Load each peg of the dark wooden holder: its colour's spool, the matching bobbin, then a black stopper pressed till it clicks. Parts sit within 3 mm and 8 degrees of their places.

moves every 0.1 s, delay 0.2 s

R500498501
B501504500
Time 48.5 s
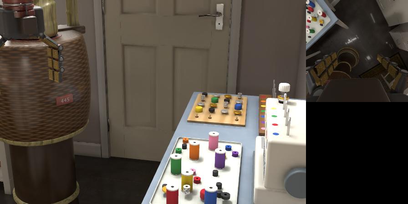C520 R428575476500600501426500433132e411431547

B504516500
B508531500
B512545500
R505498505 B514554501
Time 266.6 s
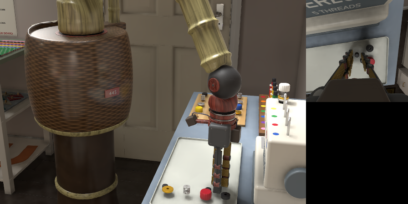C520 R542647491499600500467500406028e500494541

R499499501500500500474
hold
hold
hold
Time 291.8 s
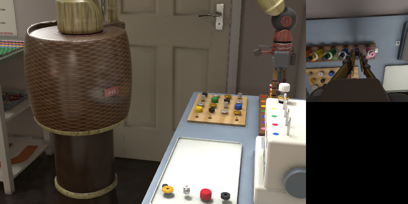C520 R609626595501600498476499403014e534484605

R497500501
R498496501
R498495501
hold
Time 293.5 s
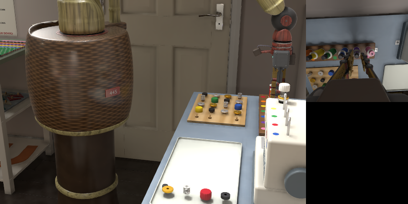C520 R608625595500600498476498403025e533482606

hold
hold
hold
R496487499501500500520
R491477496501499500500
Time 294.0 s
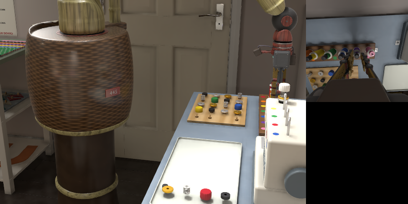C520 R608626595500600498476498403025e533482606

R477475486500497500500
R460485477500496500500
R451495470500496500500
R451501468500496500500
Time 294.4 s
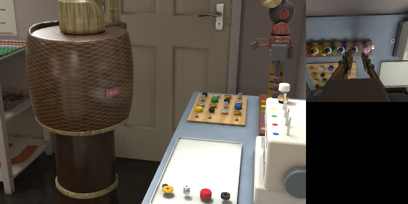C520 R600618591500600499479499402038e527473603

R452506466500496501500
R454507465500496501500
R455506463500496500500
R455504462500496500500
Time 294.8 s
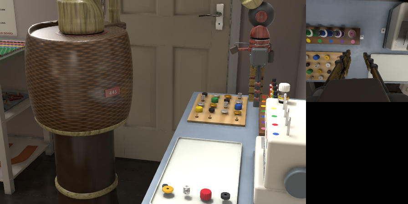C520 R581620577501600500485500401045e519467594

R455504461499496501500
R458505460499496501500
R460506459499496500500
R460506457500496500500
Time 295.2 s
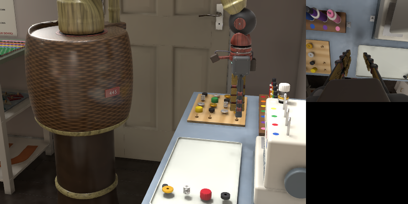C520 R563623561501600500491500400045e512464584

R461505456499496500500
R461505456499496501500
R463505455499496501500
R464505454499496501500
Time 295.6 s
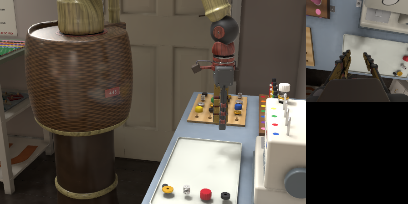C520 R548626544501600500497500400045e505465571

R465505454499496500500
R465505454499496500500
R464505454499496500500
R464505454499496501500
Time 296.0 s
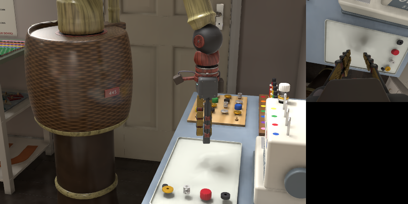C520 R534629525501600500503500400045e497467559

R464505454499496501500
R463505455499496500500
R462506456499496500500
R463508458499496500500
